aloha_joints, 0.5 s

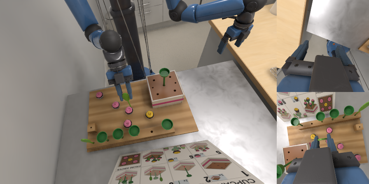R joints -25 13 107 -14 -89 21, 578 -46 213, 56 0 -83, 0 -100 0, 29. L joints 45 13 102 0 -115 -33, 376 512 147, 0 0 -100, 21 -98 0, 94. Torso joints 812. Base. Camera 860 35 697, -52 -5 -86, 15 98 -15
[0.786, 0.219, 1.786, -0.003, -2.004, -0.580, 1.00, -0.428, 0.223, 1.875, -0.237, -1.548, 0.367, 0.30, 0.812, 0.000, 0.000, 0.000]

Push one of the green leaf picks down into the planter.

[0.787, 0.219, 1.786, -0.002, -2.004, -0.581, 1.00, -0.690, 0.378, 1.739, -0.363, -1.632, 0.575, 0.28, 0.812, 0.000, 0.000, 0.000]
